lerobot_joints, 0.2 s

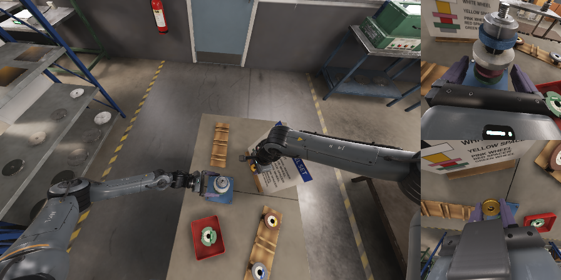R joints 100 26 -125 99 -58 4 -132, 479 -162 189, 0 0 -100, -92 -39 0, 39. L joints 37 45 -87 95 -9 19 -145, 380 9 107, 12 -93 -34, -99 -13 0, 94. Torso joints 563. Base. Camera 225 12 859, 48 9 -87, 19 -98 0
{"right_j1.pos": 99.9, "right_j2.pos": 26.2, "right_j3.pos": -125.5, "right_j4.pos": 98.6, "right_j5.pos": -58.0, "right_j6.pos": 4.4, "right_j7.pos": -132.3, "right_grip.pos": 41, "left_j1.pos": 36.8, "left_j2.pos": 44.7, "left_j3.pos": -87.0, "left_j4.pos": 95.5, "left_j5.pos": -9.3, "left_j6.pos": 18.9, "left_j7.pos": -144.8, "left_grip.pos": 100, "t1.pos": 563.1, "forward.pos": 0.0, "left.pos": 0.0, "turn_left.pos": 0.0}

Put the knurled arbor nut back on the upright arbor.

{"right_j1.pos": 101.5, "right_j2.pos": 22.2, "right_j3.pos": -123.9, "right_j4.pos": 103.2, "right_j5.pos": -59.0, "right_j6.pos": 3.9, "right_j7.pos": -134.6, "right_grip.pos": 31, "left_j1.pos": 37.6, "left_j2.pos": 51.7, "left_j3.pos": -86.2, "left_j4.pos": 100.7, "left_j5.pos": -10.3, "left_j6.pos": 20.8, "left_j7.pos": -144.0, "left_grip.pos": 100, "t1.pos": 563.2, "forward.pos": 0.0, "left.pos": 0.0, "turn_left.pos": 0.0}
